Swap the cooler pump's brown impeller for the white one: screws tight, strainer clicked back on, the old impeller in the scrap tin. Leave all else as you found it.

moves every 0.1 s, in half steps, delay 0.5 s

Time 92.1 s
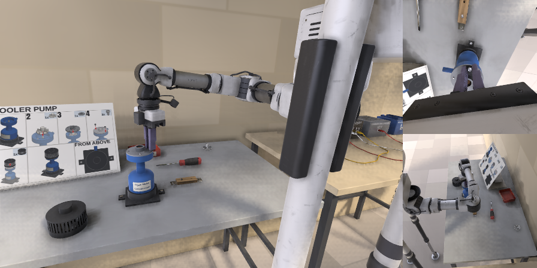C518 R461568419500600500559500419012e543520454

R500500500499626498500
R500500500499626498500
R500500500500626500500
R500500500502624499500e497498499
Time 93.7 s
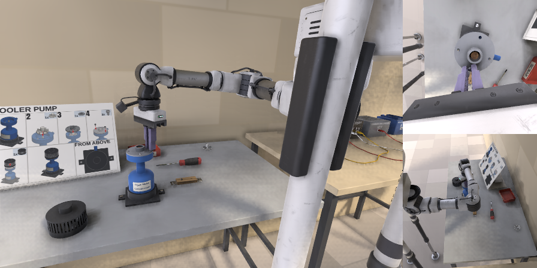C518 R461568419500600500427500568008e544517454

R500500500500378500500
R500500500500376500500
R500500500500376500500
R500500500500376500500
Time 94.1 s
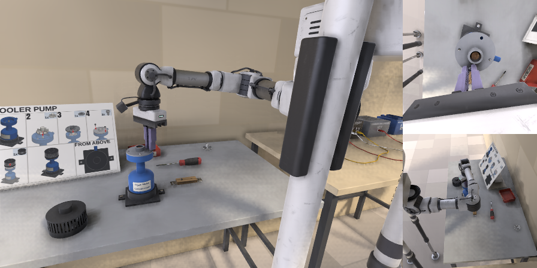C518 R461568419500600500419500559008e544517454

R500500500500376500500e501512502
R500500500498376501500
R500500500498376501500
R500500500500376500500
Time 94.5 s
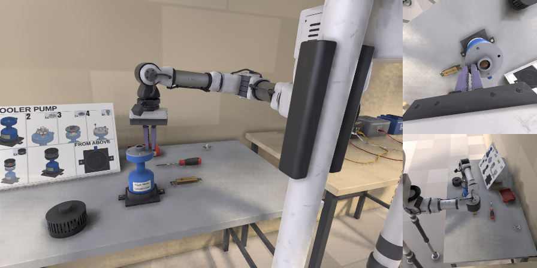C518 R461568419500600500402500480008e543518454

R500500500501376502500
R501500502501376502500
R501500502500376500500e503508501
R501500502500376500500
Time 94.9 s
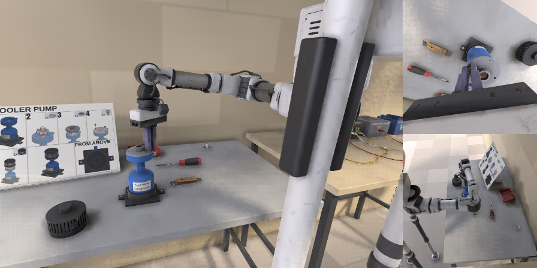C518 R461568419500600500451500413008e543520454

R500500500500378500500
R500500500500378500500
R501500502500376500500
R501500502500376500500
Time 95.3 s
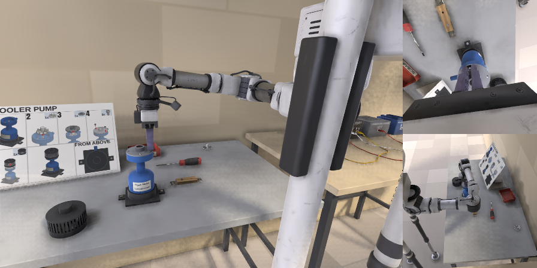C518 R461568419500600500534500406008e543520454

R501500502500376500500e503506501
R501500502500376500500
R500500500500376500500
R500500500500376500500
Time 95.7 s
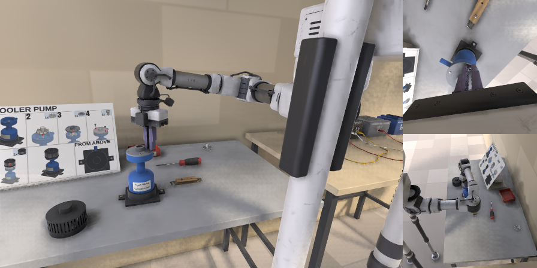C518 R461568419500600500593500464008e543521454

R500500500500376500500
R500500500500376500500e500506500
R500500500500384500504
R500500500500416500500
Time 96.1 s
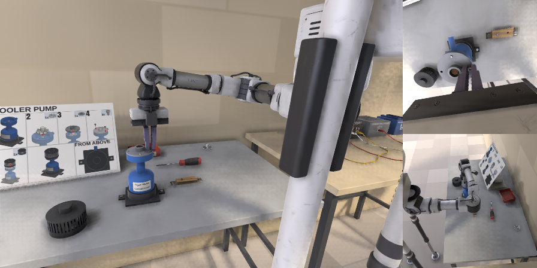C518 R461568419500600500588500548008e543521454

R500500500500454500500
hold
R500500500500496500500
hold
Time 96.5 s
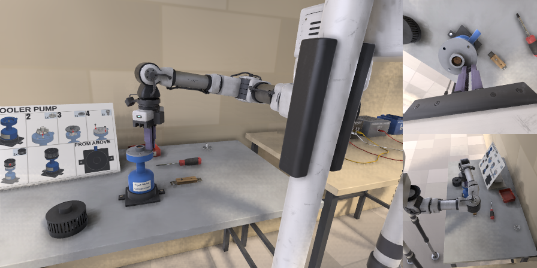C518 R461568419500600500521500598008e543521454

hold
hold
hold
R500500500500550500500
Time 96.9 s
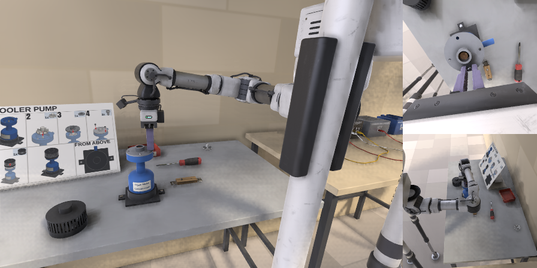C518 R461568419500600500481500598012e543522454

R500500500500598500500
R500500500500624500500e503502501
R500500500500626500500
R500500500500628500500
R500500500500628500500e500500500
R500500500500628500500
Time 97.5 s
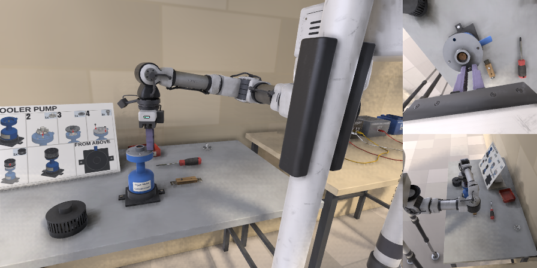C518 R461568419500600500502500600012e543521454

R500500500500628500500
R500498500499626498500
R500500500499626498500e503500501
R500500500500628500500
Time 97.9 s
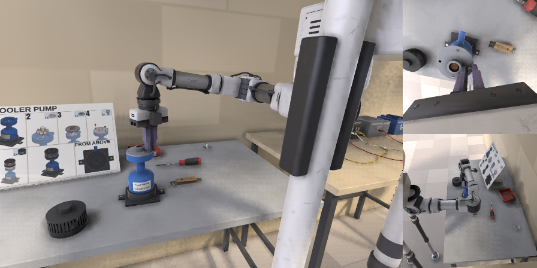C518 R461568419500600500578500563012e543521454

R500500500502628499500
R500500500500628500500e501498502
R500500500500626500500
R500500500500626500500e501502502
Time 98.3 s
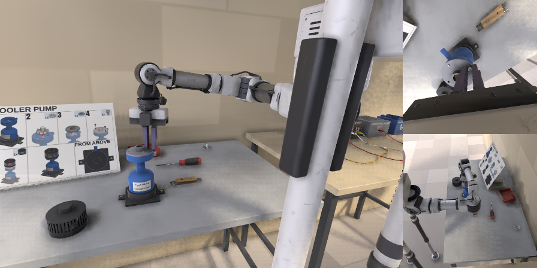C518 R461568419500600500598500480012e543520454

R501500502500628500500
R500500500500628500500
R500500500499628498500e497498499
R500500500499626498500
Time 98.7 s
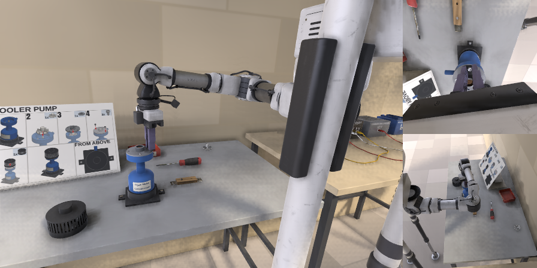C518 R461568419500600500546500411012e543520454

R500502500500626500500
R500500500502628499500e500494500
R500500500500620500495
R500500500500578500500
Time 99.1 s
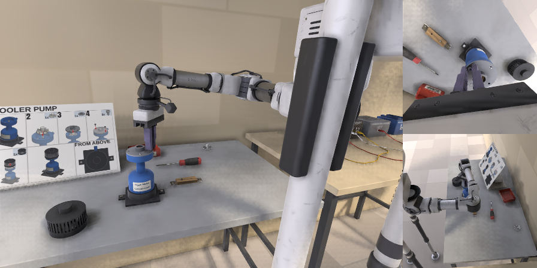C518 R461568419500600500461500408012e543519454

R500500500500532500500
hold
R500498500500492500500
R500498500500450500497
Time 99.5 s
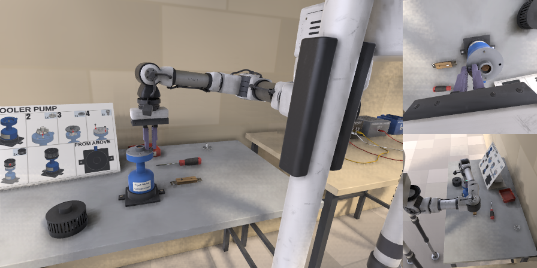C518 R461568419500600500404500472012e543519454

R500498500500406500500
R500498500500380500500e496510500
R500498500500374500500
R500498500500372500500
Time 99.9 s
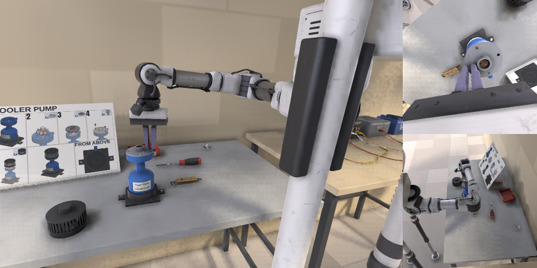C518 R461568419500600500400500495008e544518454

R500498500500372500500
R500498500500372500500
R500498500498372501500
R500498500498372501500e500506500
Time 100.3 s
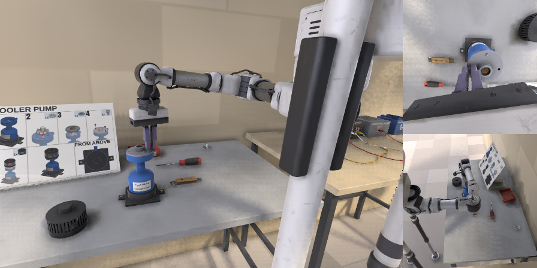C518 R461568419500600500423500437008e543519454

R500498500500374500500
R501498502501374502500
R501498502501372502500
R501498502498372501500e503506501
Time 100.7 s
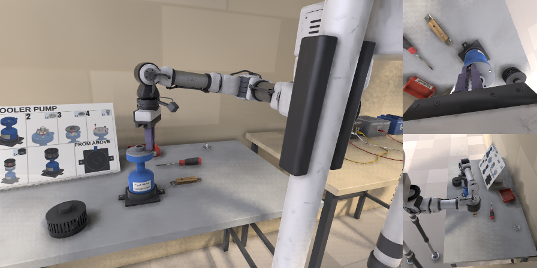C518 R461568419501600500500500400008e543519454

R500498500500372500500
R500498500500374500500
R500498500500374500500
R501498502500374500500
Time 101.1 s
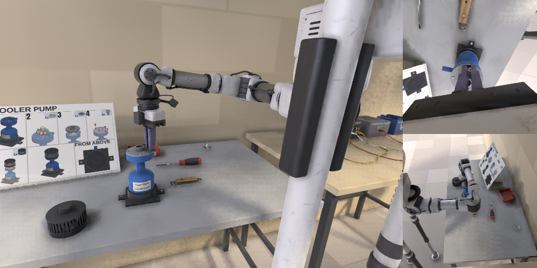C518 R461568419500600500577500437008e543520454

R501498502500372500500
R500500500500372500500e503508501
R500500500500372500500
R500500500500372500500
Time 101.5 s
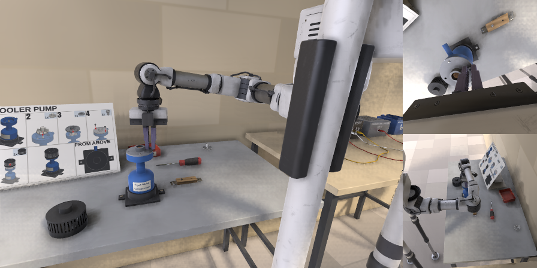C518 R461568419500600500598500520008e543521454

R500500500500382500500
R500498500500422500500
R500496500
R500496500500494500500
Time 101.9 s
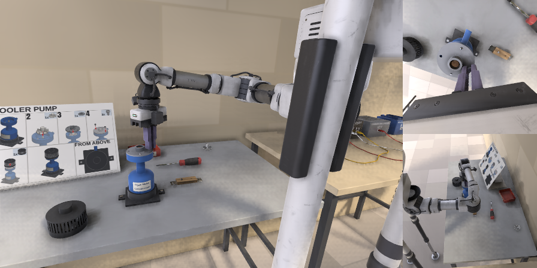C518 R461568419500600500547500588008e543521454

hold
hold
R500480500
R504464503500504500500
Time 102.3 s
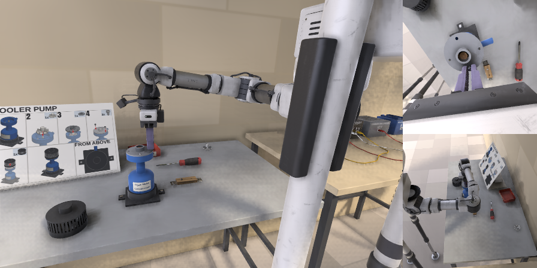C518 R461567419500600500481500598008e543521454

R522468516500524500500e528468506
R544490531500550500500e557462510
R555520541500582500500e572480512
R555540539500606500500e569508511
R547554534500620500500
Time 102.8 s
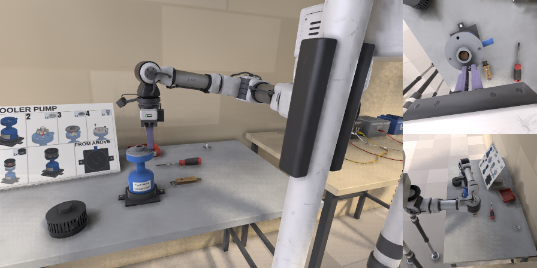C518 R461566419500600500481500598008e543520454

R541552530499622498500
R539550527499622498500
R537544528500622500500
R536544526500622500500
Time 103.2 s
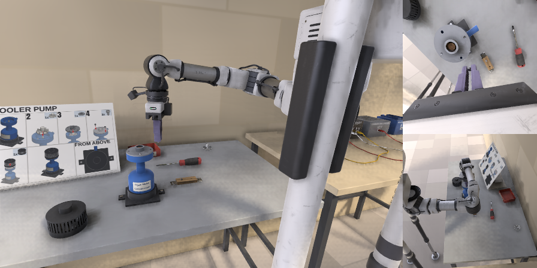C518 R468563424500600500513500599008e552514455

R536546526500622500500e546528498
R537550528500620500500e546534496
R540556529502620499500e545536495
R544564531502614499500e550542492
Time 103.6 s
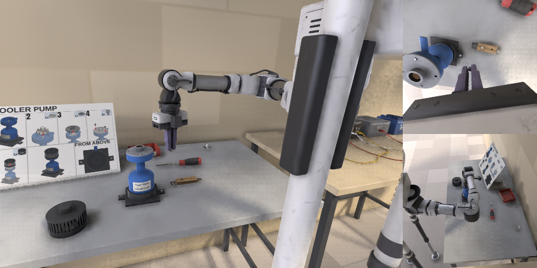C518 R477573430500600500582500557008e563519456

R543570529500600500500
R535566524500568500500
R525550518500536500500
R513526511500514500500
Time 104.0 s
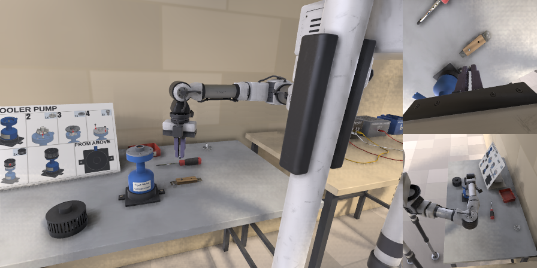C518 R484583435500600500597500476008e572524456

R505510504
hold
hold
hold
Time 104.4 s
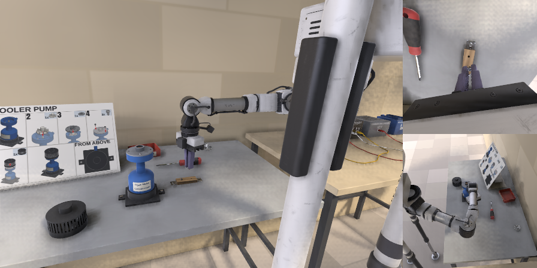C518 R493596441500600500561500421008e581532454

R500502500
R500506500
R497512499
R497512499
R500512500
R500512500
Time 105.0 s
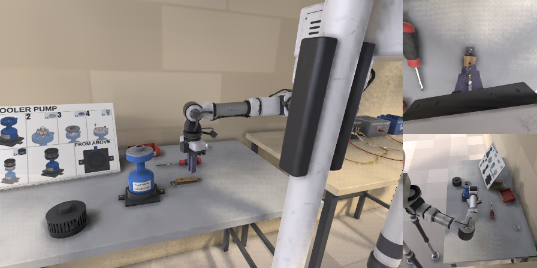C518 R494600442500600500556500417008e583534453

R500512500
R499510498
R500508500
R500508500
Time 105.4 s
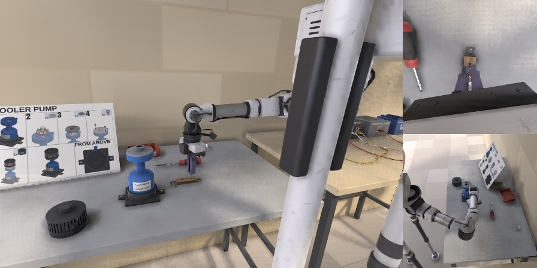C518 R494602442500600500556500417008e583534453

R500508500
R500506500
R500506500
R500506500
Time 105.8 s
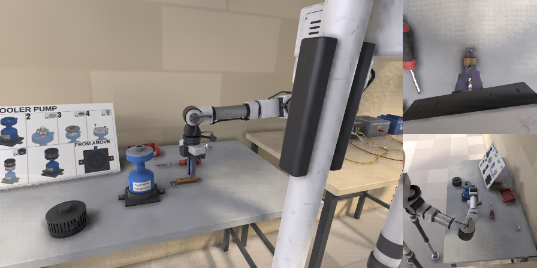C518 R494604442500600500556500417008e583535453

R500508500
R500506500
R500506500
R500506500
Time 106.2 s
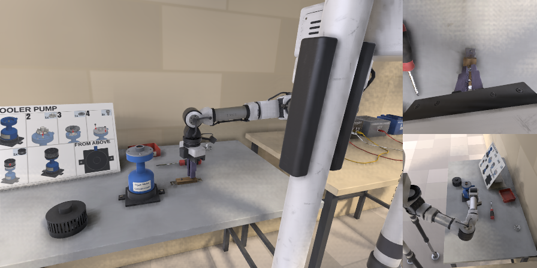C518 R494605442500600500556500417008e583536453

R500508500
hold
R500500500
hold
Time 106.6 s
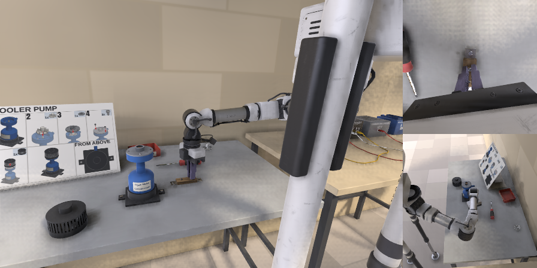C518 R494607442500600500556500417008e583537453

hold
hold
hold
hold
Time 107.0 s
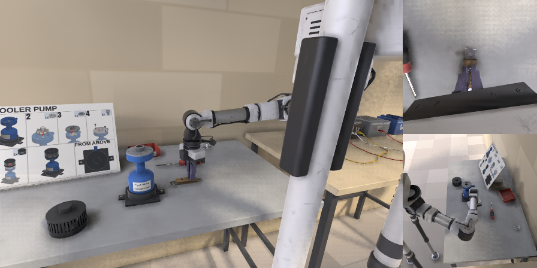C518 R494608442500600500556500417008e583537453

R500500500500500500506
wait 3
R500500500500500500536
R500492500
R500480500
R491454496500494500500
R480428488500486500500
R462406475500466500500
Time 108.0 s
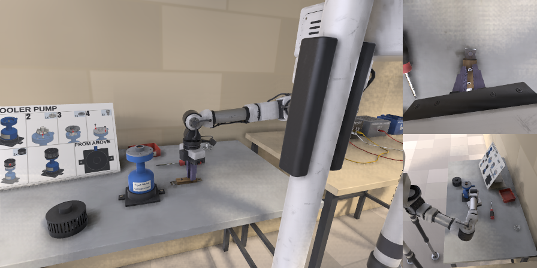C518 R494608442500600500556500417014e583537453

R447396464500444500500
R436392459500422500500
R432392457500410500500e418446507
R428396454500404500500e412452501
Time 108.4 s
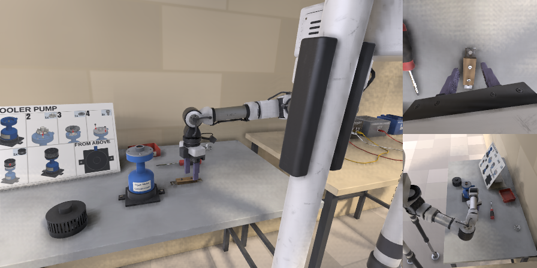C518 R494603442500600500557500418050e582535453

R424402450500404500500e407454495
R413424442500412500500e394462488
R403448436500424500500e383478480
R408482442500446500500e396494478
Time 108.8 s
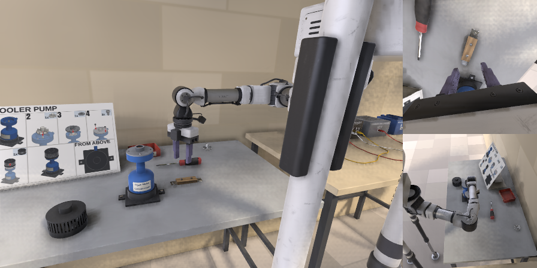C518 R484583436500600500582500443050e572523456

R426514453500468500500e419508479
R456536473e455516488
R483542489
R497530499
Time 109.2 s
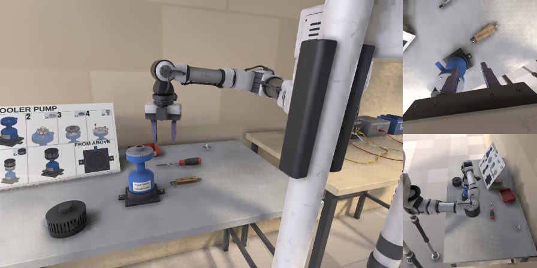C518 R469564426500600501600500504050e553514455

R500514500498500501500
hold
hold
hold
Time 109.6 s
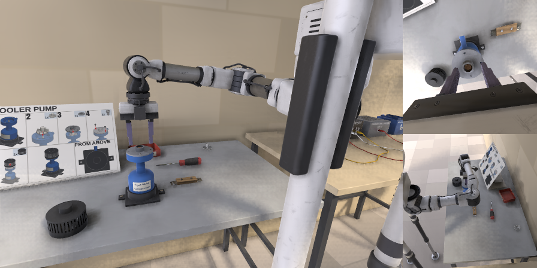C518 R453564416501600501595499531050e535514451

R500500500500500500460
R500500500500500500460
R500500500500500500460
hold
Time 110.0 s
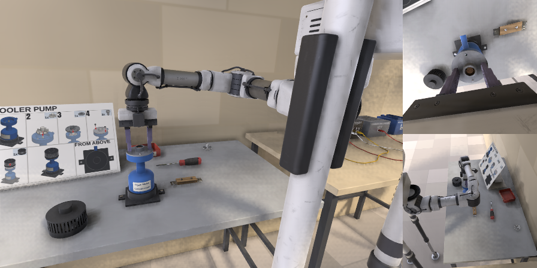C518 R453568416500600500595500531050e535517451

hold
R500500500500500500461
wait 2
R500492500
R500476500
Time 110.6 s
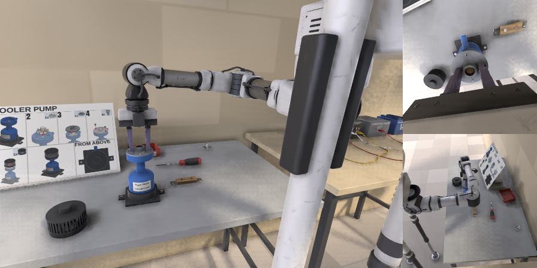C518 R453568416500600500595500531032e535517451

R488462499
R456460498
R418470496
R390498493
R385532493503500501500
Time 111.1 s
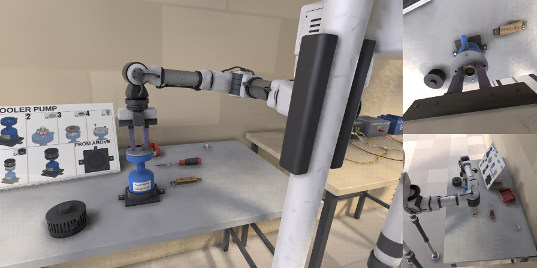C518 R453567416500600500595500531029e535516451

R400572494
R419602497
R436622498
R447626498
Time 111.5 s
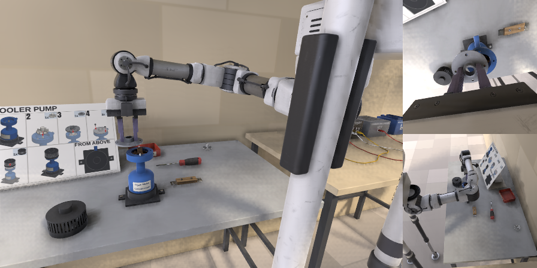C518 R442560416501600500595499531029e528512448

R453626497
R461616498
R472600499
R484576499
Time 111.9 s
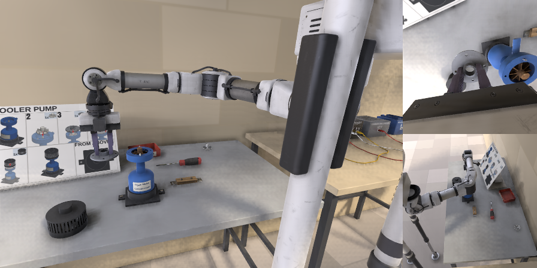C518 R423576415501600500595499531029e511517439

R493552499
R497532499
R500516500
hold
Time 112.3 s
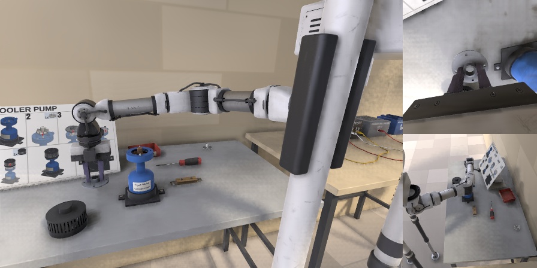C518 R414599415501600500595499531029e502529431

hold
R500500500500500500517
hold
hold
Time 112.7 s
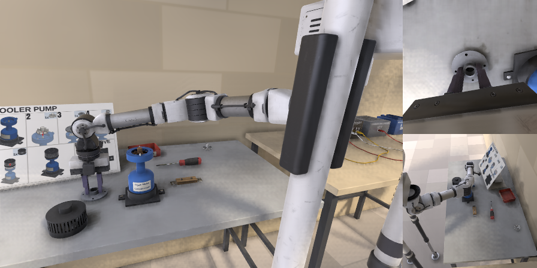C518 R413609415500600501595499531029e500534428

hold
hold
hold
hold
R500488500
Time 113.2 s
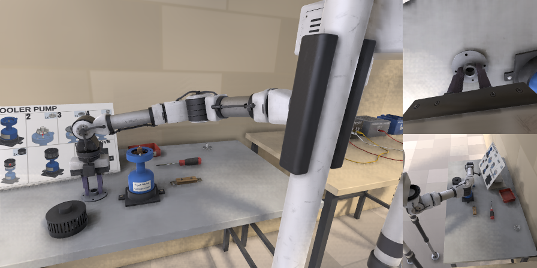C518 R413609415500600501595499531034e500535428

R501470502
R508442503e511480517
R519418501500500500486
R534398500
R547388500
R556384502
